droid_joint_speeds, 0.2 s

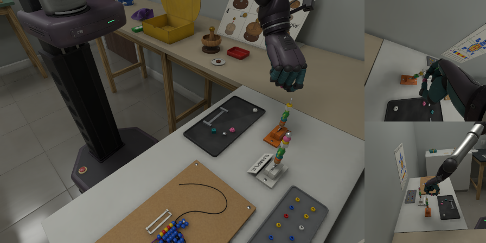R joints -6 67 30 58 -74 55 90, 741 162 151, 0 0 -100, 84 -54 0, 3, tips 18 34 106, 19 58 108, 7 45 63, -10 43 56, -22 42 51. Torso joints 767. Camera 842 -355 477, -48 55 -68, 78 63 -4

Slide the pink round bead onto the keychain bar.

[0.07, 0.14, 0.10, -0.31, 0.04, -0.04, -0.44, 0.99, 0.000, 0.000, 0.000, 0.000, 0.000, 0.000, 0.000, 0.000, 0.000, 0.000, 0.000, 0.000, 0.000, 0.000, 0.000, 0.000]
